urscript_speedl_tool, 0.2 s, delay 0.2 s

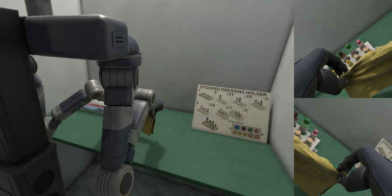R 42 376 725, 10 95 28, 32 -30 90, 0, tips 15 42 123, 24 53 126, 6 57 123, -10 43 56, -22 41 51. L -157 377 795, 10 95 29, -32 31 -90, 0, tips 17 -39 123, 24 -55 125, 6 -53 124, -10 -43 56, -22 -42 51. Base. Camera 541, 1 36 93, 100 -3 0

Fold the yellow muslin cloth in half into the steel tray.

speedl(in_tool([0.161, 0.043, -0.001, -0.06, 0.00, -0.04]), a=5) # right
rq_move(255) # right
set_thumb([0.000, 0.000, 0.000]) # right
set_index([0.000, 0.000, 0.000]) # right
set_middle([0.000, 0.000, 0.000]) # right
set_ring([0.000, 0.000, 0.000]) # right
set_little([0.000, 0.000, 0.000]) # right
speedl(in_tool([-0.164, -0.044, -0.003, 0.06, 0.01, 0.00]), a=5) # left
rq_move(255) # left
set_thumb([0.000, 0.000, 0.000]) # left
set_index([0.000, 0.000, 0.000]) # left
set_middle([0.000, 0.000, 0.000]) # left
set_ring([0.000, 0.000, 0.000]) # left
set_little([0.000, 0.000, 0.000]) # left
set_base([0.000, 0.000, 0.00])
